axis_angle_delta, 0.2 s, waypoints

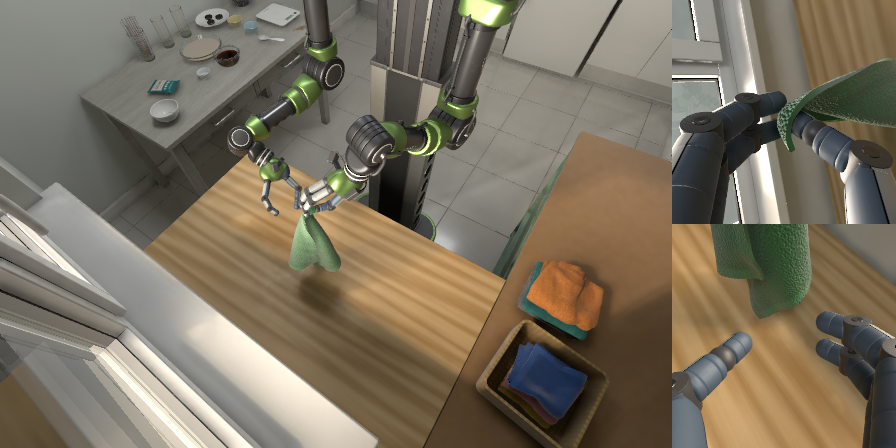R 448 -106 978, 51 66 -55, 84 -52 15, 48, tips 0 -33 146, 12 32 147, -12 32 147. L 501 51 1156, 64 -54 -54, -48 27 -83, 0, tips 0 7 143, 12 -7 145, -12 -5 145. Base. Camera 820 407 1833, -40 -35 -85, -57 82 -7

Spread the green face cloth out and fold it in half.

right position: 0.2 0.3 -1.0; rotation: -0.15 -0.08 0.99 4.1; gripper: 4.9; thumb: 0.0 0.0 0.0; index: 0.0 0.0 0.0; middle: 0.0 0.1 0.0
left position: 0.0 0.0 -1.9; rotation: 0.58 -0.43 -0.69 8.5; thumb: 0.0 -1.4 -0.7; index: 0.0 1.4 -0.7; middle: 0.0 1.1 -0.6
base: 0.0 0.0 0.0
